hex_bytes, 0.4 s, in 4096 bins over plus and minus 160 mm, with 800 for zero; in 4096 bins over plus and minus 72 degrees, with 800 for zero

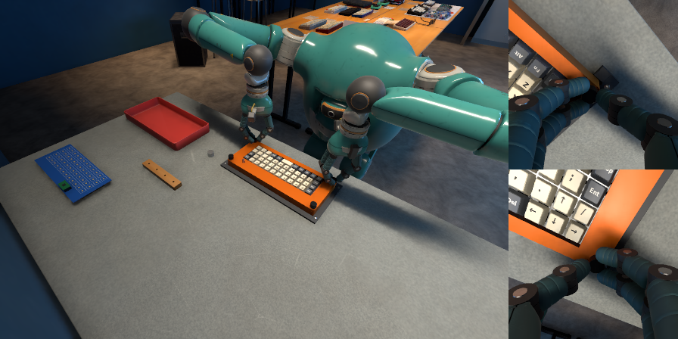R 11 457 621, -1 100 0, -99 -1 15, 5, tips 0 -11 145, 12 11 146, -12 11 147. L 223 457 448, 0 100 0, 100 0 3, 5, tips 0 11 146, 12 -11 147, -12 -11 147. Base. Camera 501, 1 69 72, 100 -1 0

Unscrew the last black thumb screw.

7E780A801805800256FFF8008337F08007E57FB8007E87F481D7F48007FA7F8260FFF8007CF7EA8008217F880081F7EA800800800
